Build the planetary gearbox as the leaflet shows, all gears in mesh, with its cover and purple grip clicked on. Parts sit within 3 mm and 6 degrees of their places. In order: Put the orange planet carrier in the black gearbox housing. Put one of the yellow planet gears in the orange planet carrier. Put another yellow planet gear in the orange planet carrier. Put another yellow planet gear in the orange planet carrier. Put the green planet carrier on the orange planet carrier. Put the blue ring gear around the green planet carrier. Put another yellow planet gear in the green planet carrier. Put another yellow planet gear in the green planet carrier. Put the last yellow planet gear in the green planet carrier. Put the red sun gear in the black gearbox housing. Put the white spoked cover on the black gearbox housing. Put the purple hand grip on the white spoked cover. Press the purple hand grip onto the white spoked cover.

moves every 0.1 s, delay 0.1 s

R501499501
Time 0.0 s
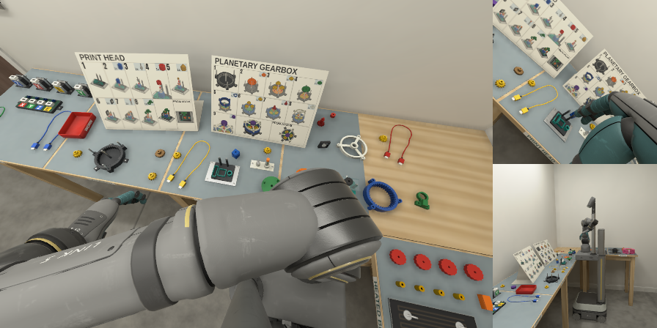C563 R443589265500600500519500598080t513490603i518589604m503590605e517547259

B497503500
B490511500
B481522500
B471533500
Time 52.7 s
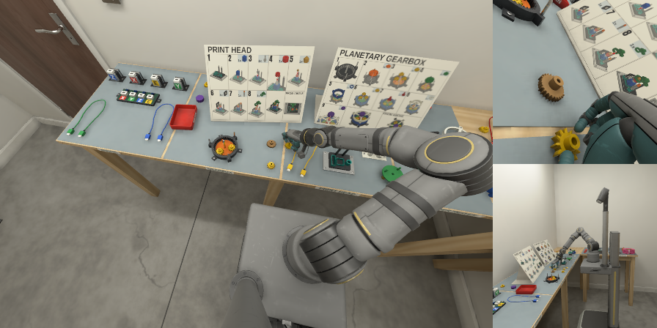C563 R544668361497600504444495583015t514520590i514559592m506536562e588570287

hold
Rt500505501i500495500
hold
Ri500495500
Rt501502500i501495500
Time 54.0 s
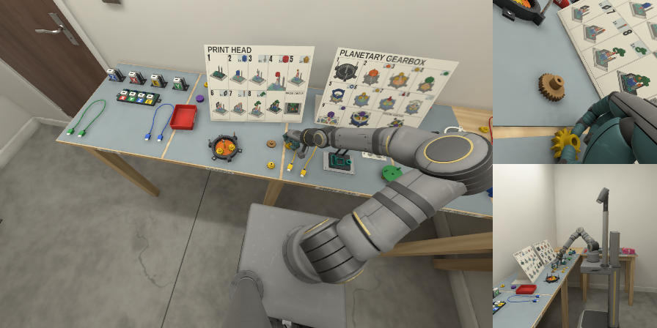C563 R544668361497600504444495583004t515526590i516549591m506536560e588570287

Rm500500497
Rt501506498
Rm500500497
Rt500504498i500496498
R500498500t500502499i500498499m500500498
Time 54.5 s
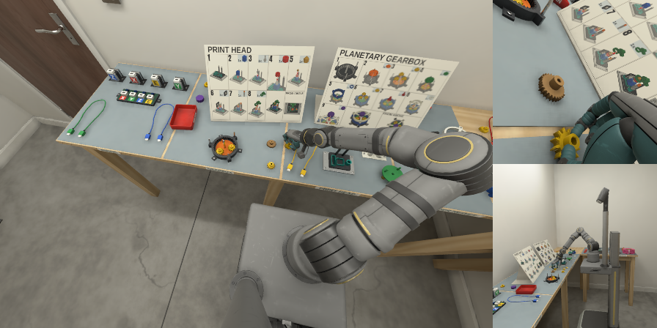C563 R544668361497600504444495583004t515526590i515548592m506537556e588570287

R500488500500499500500m500501499
R498476499500498500500m500501500
R489463499500493500500e513501481
R478455500500487500500
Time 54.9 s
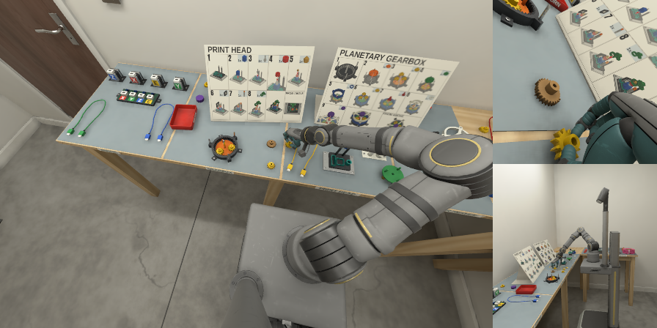C563 R544664361497600504443495582005t514526590i515549592m506537555e589569285

R467458501500481500500
R462466502500477500500t501503499i501496499
R458477502500475500500t501504498i501496498
R456484503500474500500m500500499
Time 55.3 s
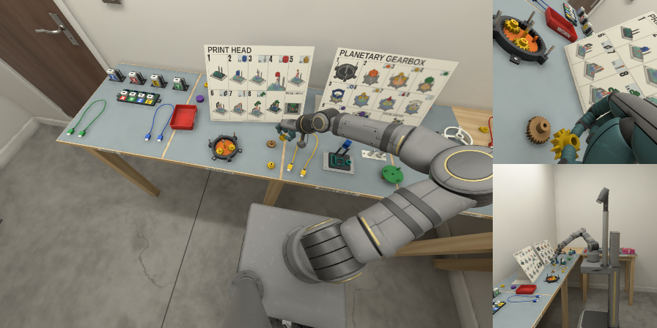C563 R534651361496600504428495569005t515526590i515549592m506537555e593572282

R455489503500474500500t501505498i501495498
R455493503500475500500
R455495503500475500500
R455497503500475500500
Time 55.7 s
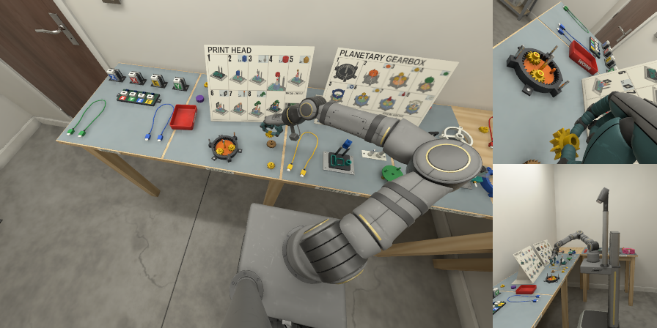C563 R520648362496600502411495546004t515526590i516548592m506537554e592580290

R456498503500475500500t500504499i500497499
R456499503500475500500m500500501
R456500503500475500500
R455500503501475500500i500496498e467523533
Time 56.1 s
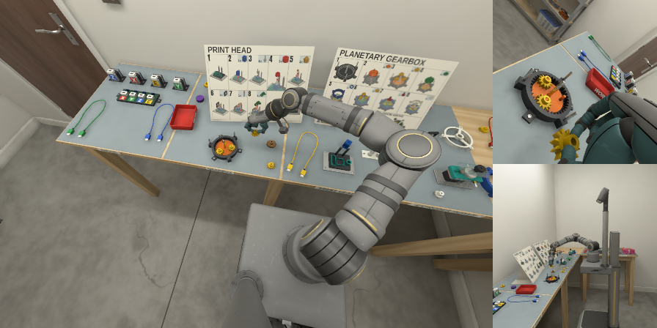C563 R505647363496600501402496519004t514526591i515548592m506537555e586586301

R455501503501475500500t501505498
R455501503501475500500i501495497
R456502503501475500500t501506498m500500499
R456503503500475500500i501494497m500500498
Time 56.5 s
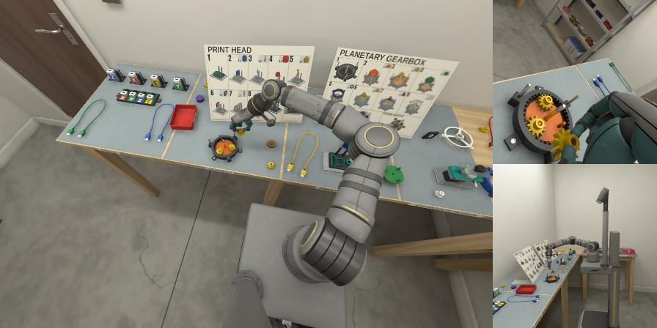C563 R491647364496600500400496491004t514526591i515548592m506537555e575593312

R456506503500475500500t501507497
R457509503500476500500
R467516502501481500500
R478522501501488500500
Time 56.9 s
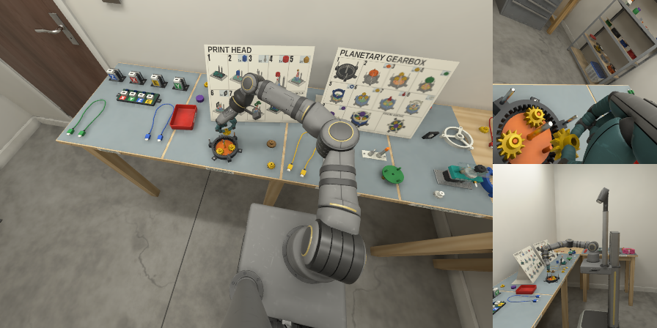C563 R477650365496600499407496464004t514526591i515548592m506537553e557599319

R491519500501494500500
hold
Rt501505498i501495498
Rt501503499i500497499
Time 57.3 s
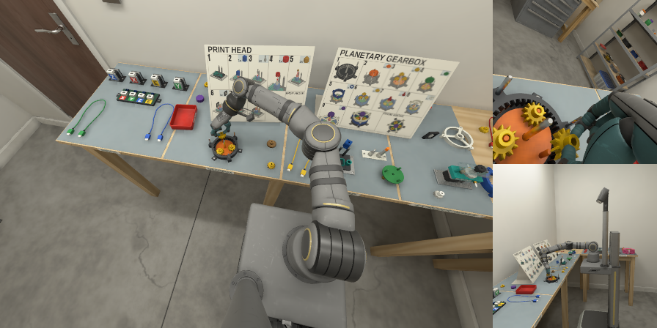C563 R473655365496600499410496457004t514526591i515548592m506537553e548603321

Rm500500501
Rm500500502
Ri501497498
hold
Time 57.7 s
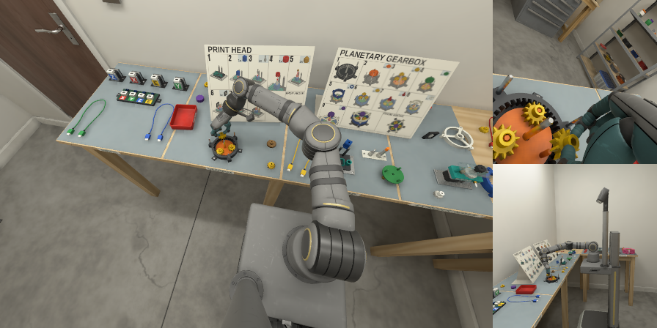C563 R473655365496600500410496457004t515526591i515548592m506537554e548603321

hold
hold
R501508499500501500500
R501516498500503501500
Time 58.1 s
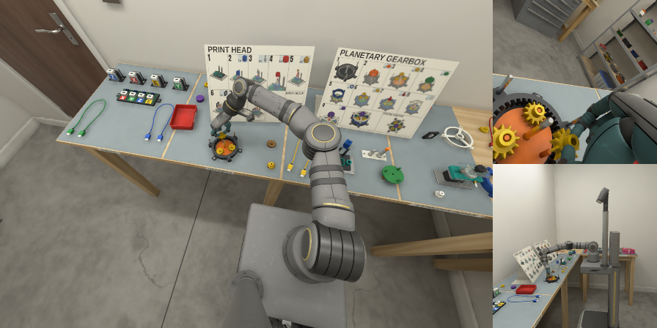C563 R473655365496600500410496457004t515526591i516548592m506537555e549603321

R501522498
R501522499
R501519500500499500500
R501517500500497500500
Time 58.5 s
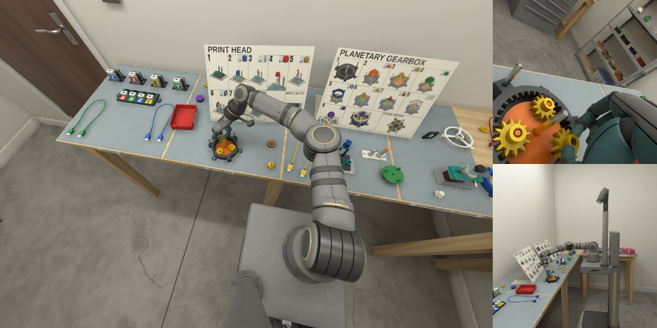C563 R473662365495600500409495459004t515526591i516548592m506537555e550605321

R501511500
hold
hold
hold
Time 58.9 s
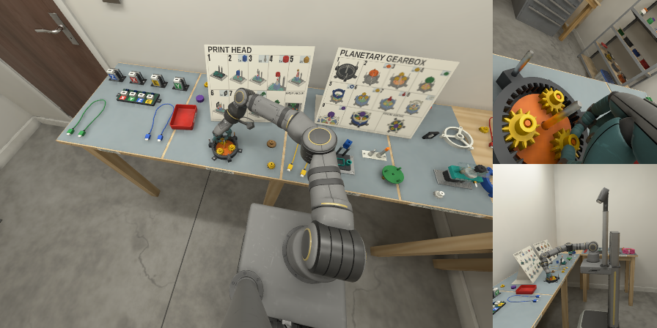C563 R473666365495600499410495457004t515526591i516548592m506537555e548607321

Ri500498499m500500501
Rt500501500i500499500
Rt500499500i500501500m500500499
Rt500498500i500501500m500500499
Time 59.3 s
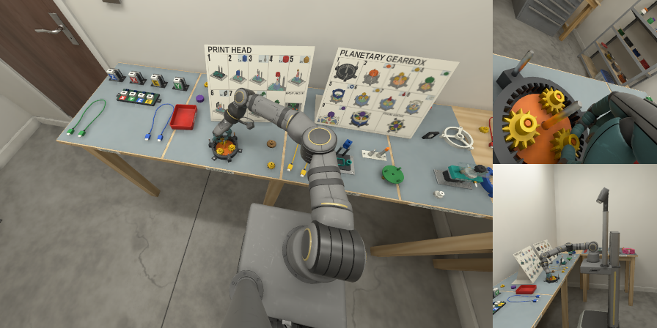C563 R473666365495600499410496457005t515525591i515549592m506537556e548607321

Rt500498500i500502500
Rt500497500i500502500
Rt499495500i499507500m500500501
Rm500499504
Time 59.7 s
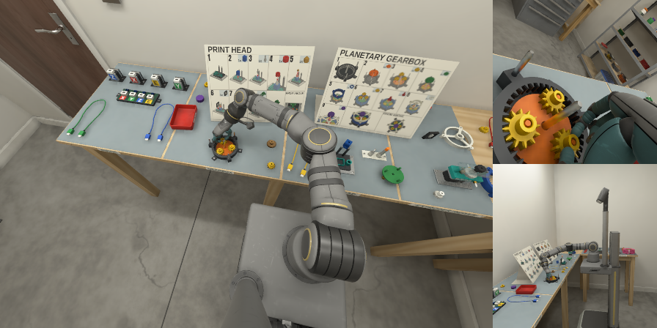C563 R473666365495600499410496457009t515522591i515551592m506537555e548607321

Rt500498500m500500505
Rt500501500m499500505
R501498500t501503500m499500504
R501490500t500502500e500499499
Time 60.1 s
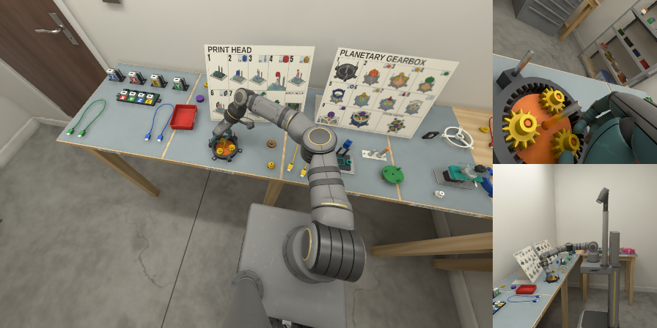C563 R473666365495600499410496457014t514520591i514557592m505537560e548607321

R501480500e503495500
R501466500
R500457497
R498459484
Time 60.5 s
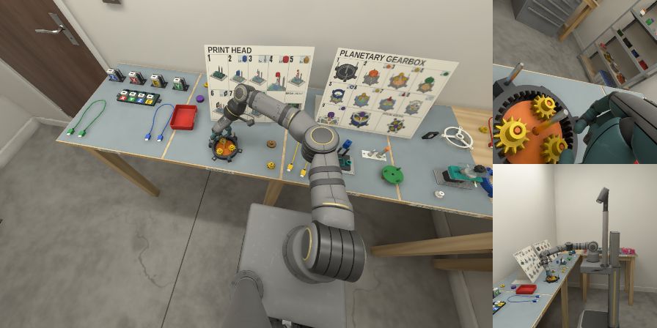C563 R473659365495600500410496457013t514521591i514557592m505537562e549606321

R495469471
R494484464
R495495467
R497500478
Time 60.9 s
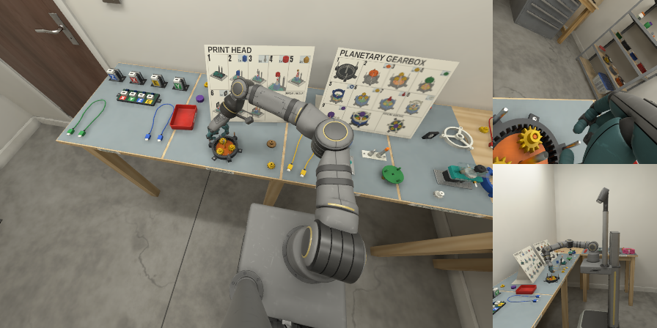C563 R471650357495600500410496457013t514521591i514557592m505537562e554599320

R499501488
hold
hold
hold
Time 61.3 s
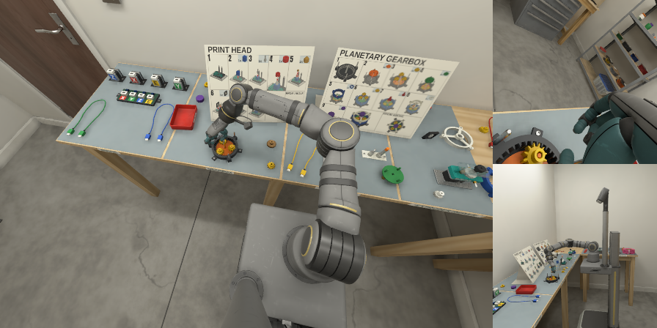C563 R471650352495600500410496457013t514521591i514557592m505537562e557598319

hold
Rt500497504i499507502m500501504
Rt500482511i499524506m499510521
Rt500464509i501542502m498539534
Rt499454496i504541496m498566525
Rt498464488i504528492m500564507
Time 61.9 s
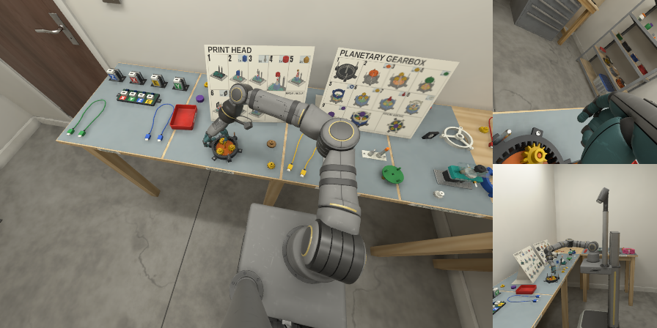C563 R471650352495600499410496457062t514497602i514589598m503557592e557598319

Ri503514493
Rt499493493m501516494
hold
R503499500t500502502i500498502m500498502
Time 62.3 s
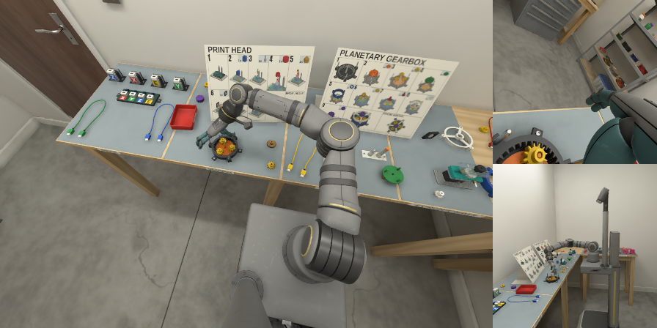C563 R471650352495600499410496457080t512469590i517609590m504610591e557598319

R513496498500504500500t500508507i500492507m500492507
R526493496500510500500t500511509i500489509m500488509e532493490
R542488493500517500500t500510507i500489508m500488508e550486481
R554485491500521500500i500488508m500488507e559481472
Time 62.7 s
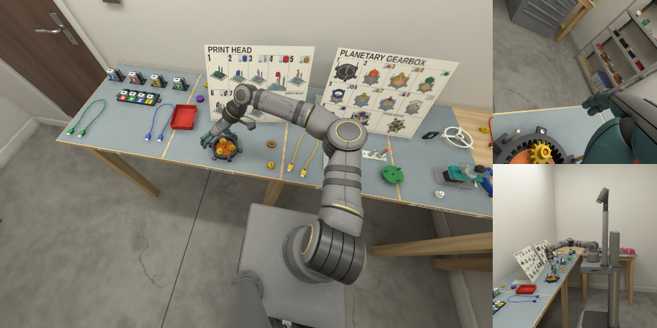C563 R475649352495600500408496462080t512477597i517601597m504601599e561597318

R561484490500524500500t500504502i500494503m500495503e562476463
R563484489500525499500t500504502i500494503m500496503e559475456
R564485489499525499500t500505503
R564485489499525499500t500501501i500498501m500498501
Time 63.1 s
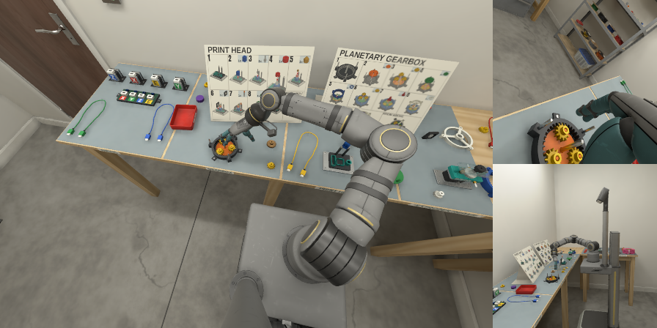C563 R494644349496600502401496488080t512484600i517590604m504593604e580590308

R564485489499525500500t500501500i500498501m500496501
R564486489499526499500t500502501i501504498m500499500
R563486489499526499500i501503499
R563487489499525499500
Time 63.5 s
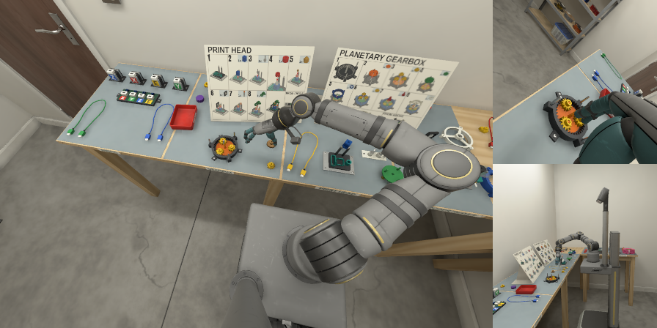C563 R514639346497600502401496516080t512486602i518588604m504591605e594583290

R563487490499525500500i500503499e519488437
R564488490499525500500i500501499e514492438
R564488490499526500500e509493439
R564489490499525499500e503493442
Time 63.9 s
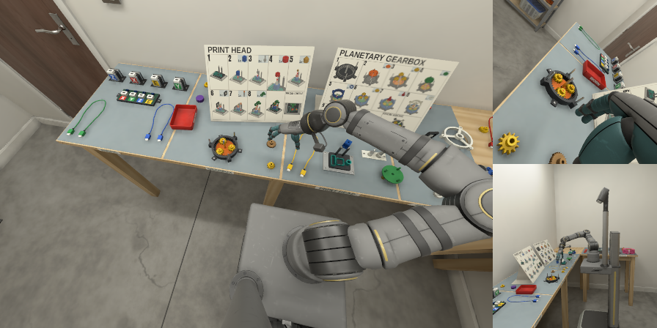C563 R537635342497600502411497546080t512487602i518590603m504591604e602577265

R563489490499525499500e499493445
R563490490499525499500e495494449
R563490490499526499500
R563491490499526499500
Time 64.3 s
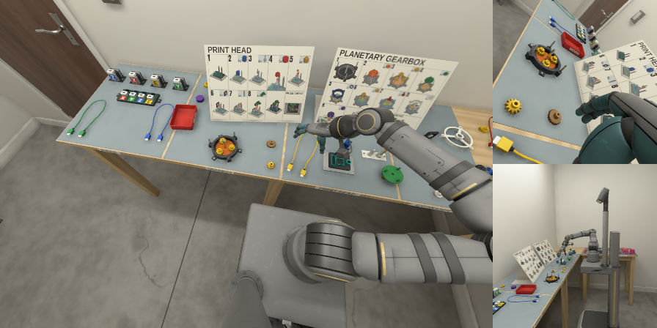C563 R554632339499600502425497566080t512487602i518591603m504591604e602576251

R563492490499526500500
R563492491500525500500
R563493491500525500500
R564494491499525499500
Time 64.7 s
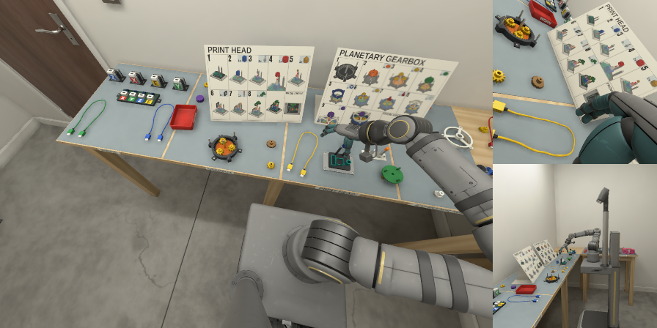C563 R575629336499600502447498585080t512487602i518591603m504591604e598574238

R564495490499526499500
R564495490499526499500
R563496490499526500500e491494489
R563497490499525500500
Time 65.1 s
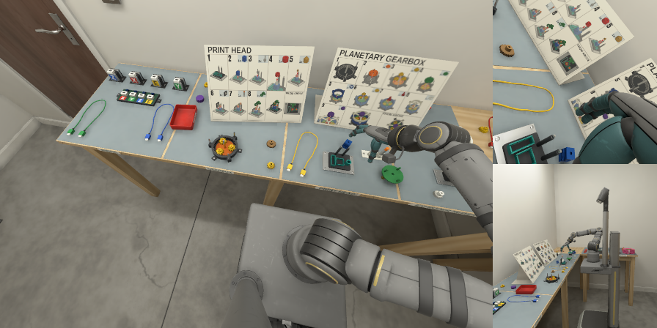C563 R595628333500600501473499596080t512487602i518591603m504591604e594572232

R563499491499525500500
R564501491499525499500
R563505491500526499500
R562510490500526499500
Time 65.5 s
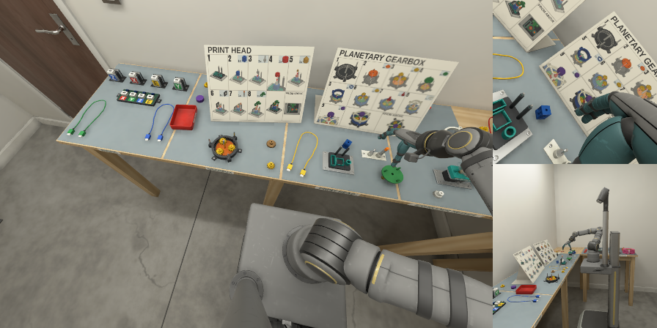C563 R615627330500600500501500600080t512487602i518591603m504591604e592570230

R559520491500524500500
R553530492499521500500e508504513
R543541494499517500500e512509513
R531547495500513499500
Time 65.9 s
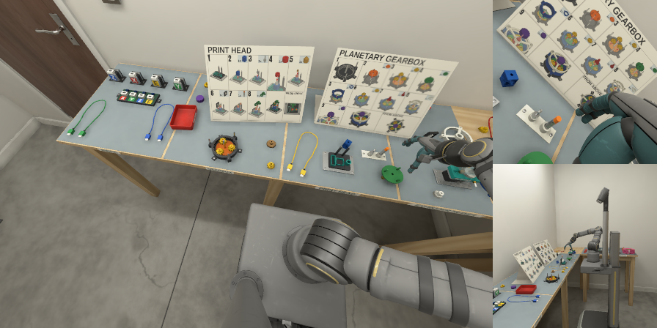C563 R634634327499600500527500596080t512487602i518591603m504591604e593569233

R519547497500508499500
R509541499
R503528500
hold
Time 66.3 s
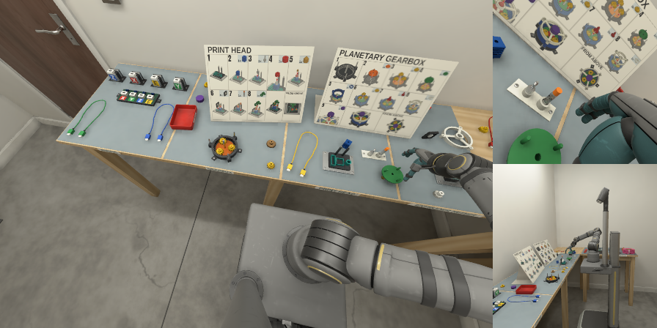C563 R641648325500600500536500593080t512487602i518591603m504591604e596572237

R500505501
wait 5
R499500501
hold
hold
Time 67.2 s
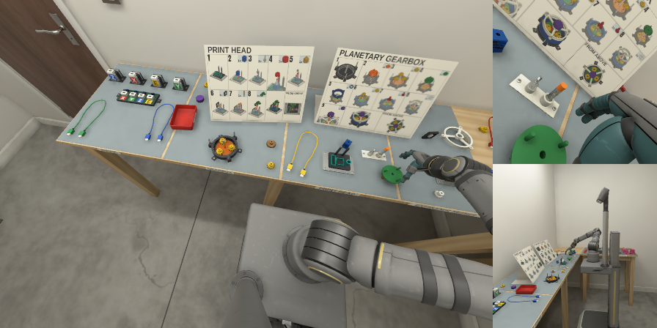C563 R641651326500600500536500593080t512487602i518591603m504591604e597573238

hold
R499508501500501500500
R499516501
R499524501
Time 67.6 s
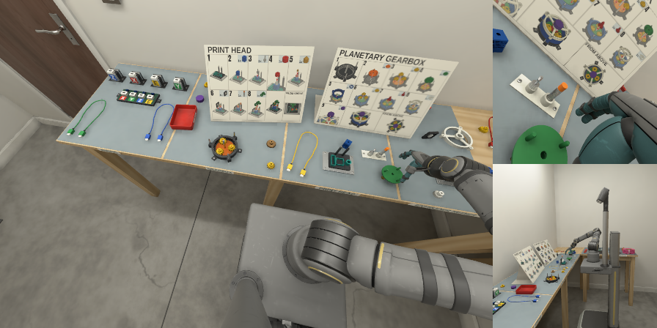C563 R641652326500600500536500593080t512487602i518591603m504591604e597573238

R499527501
R500527500
R500524500
R500517500
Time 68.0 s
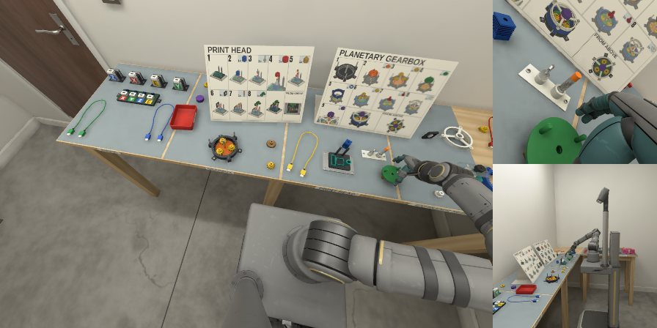C563 R640660326500600500537500593080t512487602i518591603m504591604e599575240

hold
hold
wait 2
Rt500503501i500499501m500498501
Rt500505502i500497502m500495501
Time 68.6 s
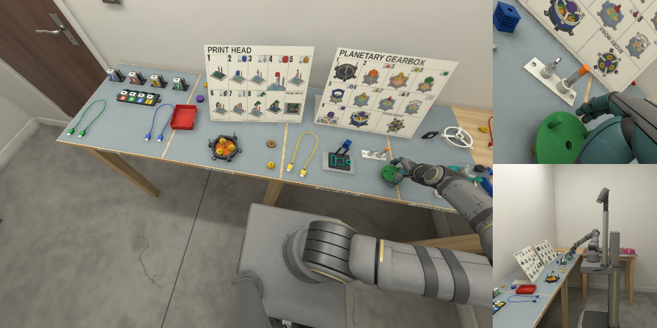C563 R640663326500600500537500593080t512487602i518591603m504591604e600576242

Ri500496502
Rt500504501i500495501m500495500
Ri500496501m500495500
Rt500504500i500494500m500495500
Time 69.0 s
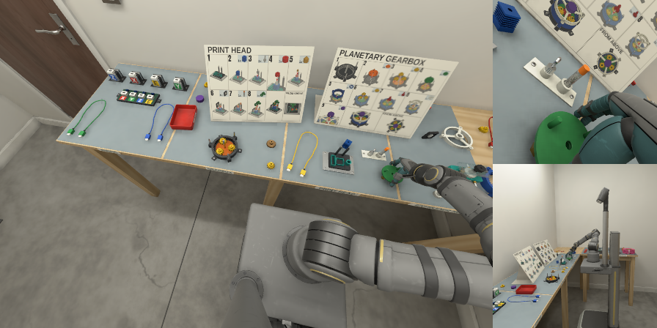C563 R640663326500600500537500593080t513492604i518587605m504586605e600576242

Rt500506500i500494500m500495500
Rt500506500i500495500m500495500
Rt500502500i500499500m500499500
Rt500506501i500496501m500499500
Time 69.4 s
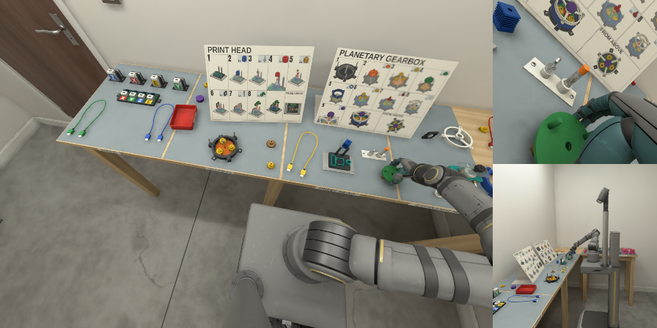C563 R640663326500600500537500593073t513496604i518581605m504581605e600576242

Rt500510502i500493501m500497500
Rt500513502i500492501m500496500
R500498501
R500488501t500513501i499491501m500495500
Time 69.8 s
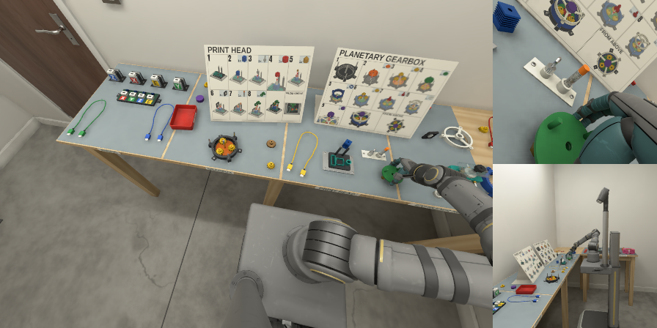C563 R640663326500600500537500593072t513497604i518581605m504582605e600576242

R499474501e494494492
R496456503500499500500
R490444506500498500500
R479440512500495500500
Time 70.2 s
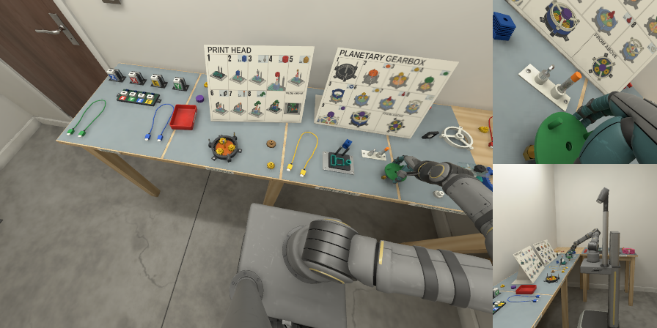C563 R640657326500600500537500593071t512497604i518581605m504581605e598574240

R467445519499492500500
R454457526499489501500
R445470532500488501500e491484508
R439483534500487501500e494488513
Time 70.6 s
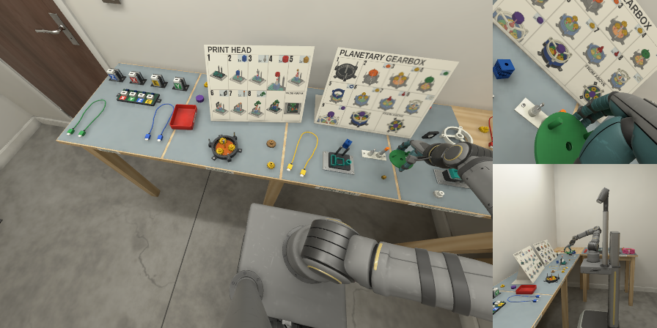C563 R632639331500600500530500595071t512497604i518581605m504581605e593567239

R437491536500486500500e497490517
R436496535500485500500e497490521
R435499534500485500500e497491524
R434500532500485500500
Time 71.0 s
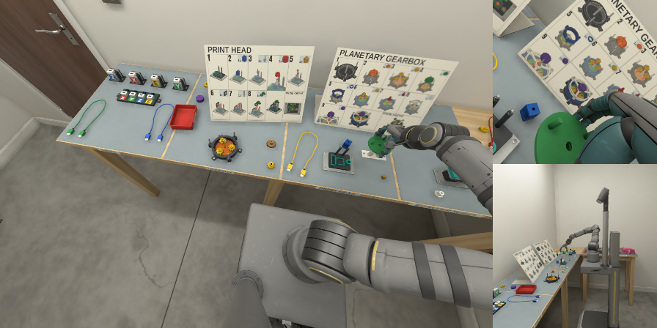C563 R612635341500600500515500599071t512497604i518581605m504581605e591563244

R433500530500485500500
R432500528500485501500
R431500525501485501500
R430500523500484501500
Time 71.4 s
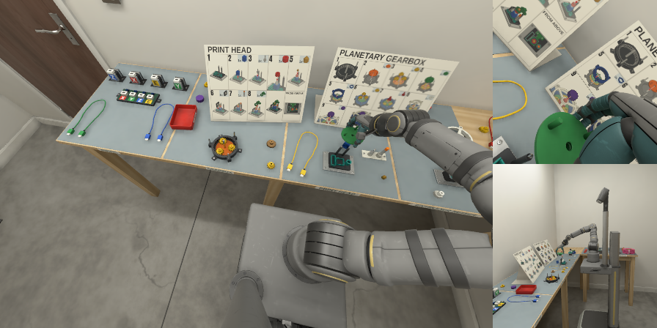C563 R591634351501600500499500600071t512497604i518581605m504581605e589560252

R430500521501484500500
R429499518500484500500e492495530
R429500516500485500500e491496530
R428499513500485501500e490497531
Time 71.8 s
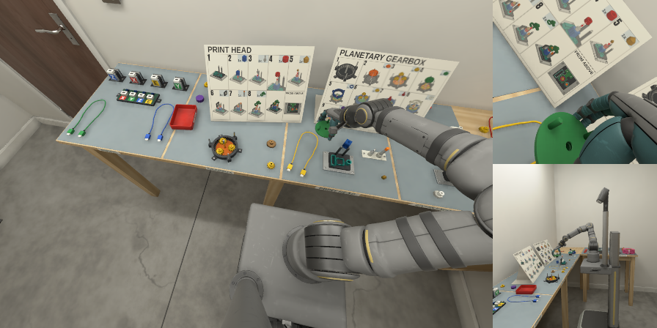C563 R568635358501600500481500598071t512497604i518581605m504581605e586557262

R428500511500484501500e487497531
R428499509500484501500e484497531
R427500506500484500500e483498531
R427500504501485500500
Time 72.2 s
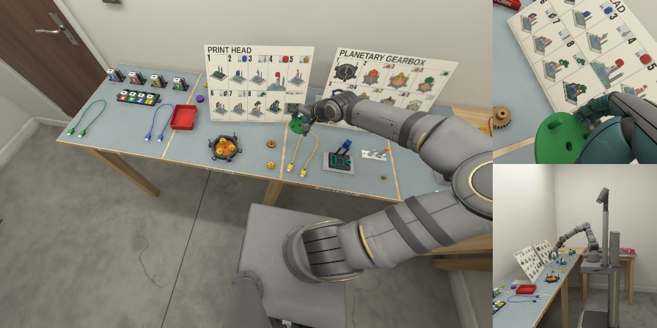C563 R545635362500600500465500594071t512497604i518581605m504581605e583556272

R427500501501485500500
R428499499500485501500
R428499497500485501500
R428500495500485501500
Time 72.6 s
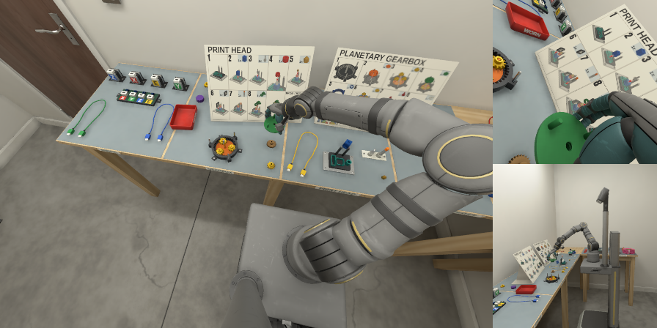C563 R521635363500600500449500586071t512497604i518581605m504581605e576555281

R428500493500485500500e475505530
R430502491500485500500e474507530
R433505491500486500500e473510530
R438511492501487501500e471511528
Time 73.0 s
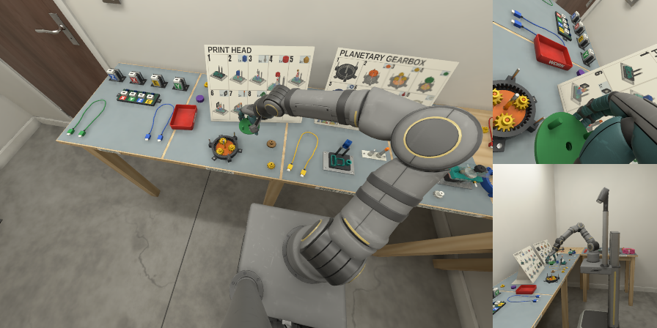C563 R498635361500600500436501577071t512497604i518581605m504581605e568557291

R445517493501489501500e471513527
R458523494500491501500e474512523
R473526496e479511518
R487520498500497500500
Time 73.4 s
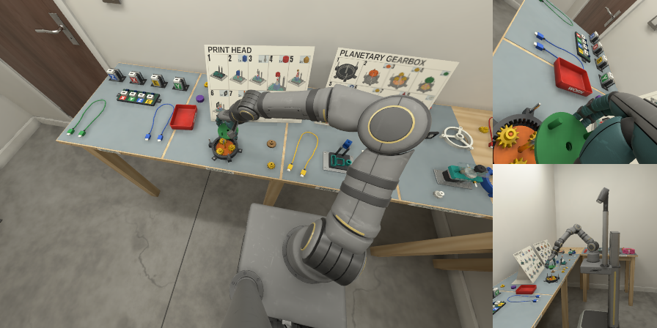C563 R479640358500600500426500567071t512497604i518581605m504581605e559560300

R495512499
hold
hold
R501499500
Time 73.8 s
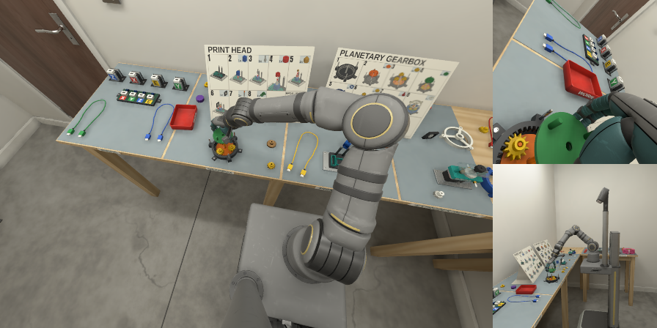C563 R476645358500600500424500565071t512497604i518581605m504581605e555562303

hold
hold
hold
R502498500
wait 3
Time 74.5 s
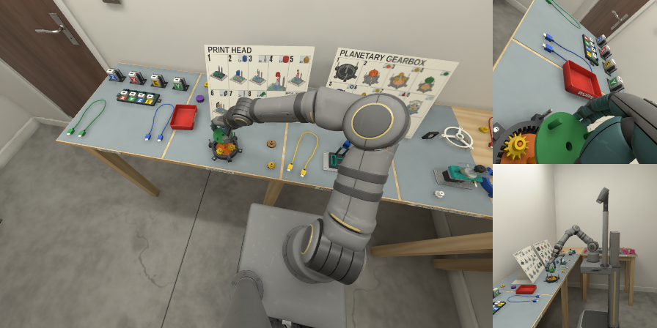C563 R476645358500600500424500565071t512497604i518581605m504581605e555562303

hold
R500505499501496500500
R500510499501492500500
R500515499501491500500
R500517500
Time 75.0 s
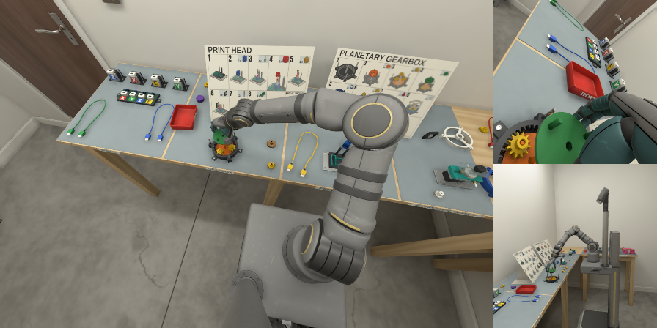C563 R476647357500600501421500562071t512497604i518581605m504581605e556563303

R501518500
R501518499
R501518499
R501518499
